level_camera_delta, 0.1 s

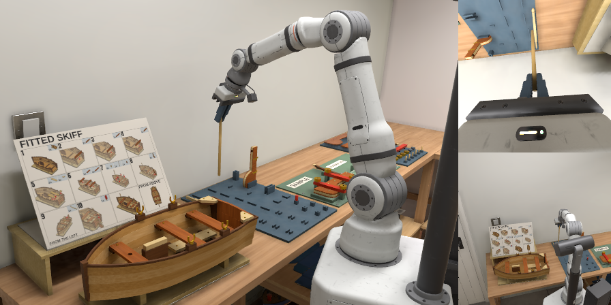R -19 352 1481, -33 89 30, -67 0 -74, 8. Camera 698, 1 30 95, 100 -4 0

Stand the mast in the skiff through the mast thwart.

R486490446499500500492
